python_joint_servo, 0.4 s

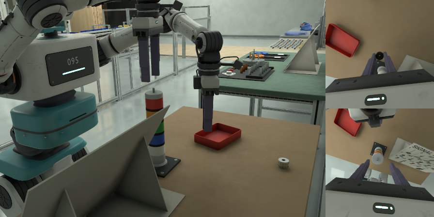R joints 126 0 -94 72 -54 98 -117, 400 57 1074, 0 -1 -100, 17 -99 1, 76. L joints 117 16 -126 69 -54 77 66, 555 130 906, -1 0 -100, 42 -91 0, 29. Torso joints 273. Base. Camera 837 -693 1265, -45 83 -33, 89 46 -4
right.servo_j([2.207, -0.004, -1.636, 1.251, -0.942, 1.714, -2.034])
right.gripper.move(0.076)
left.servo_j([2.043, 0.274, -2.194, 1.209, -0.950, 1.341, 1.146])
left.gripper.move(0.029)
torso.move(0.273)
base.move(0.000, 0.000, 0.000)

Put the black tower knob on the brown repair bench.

right.servo_j([2.078, 0.004, -1.706, 1.411, -1.050, 1.533, -1.950])
left.servo_j([1.860, 0.268, -2.202, 1.157, -1.057, 1.210, 0.894])
left.gripper.move(0.023)
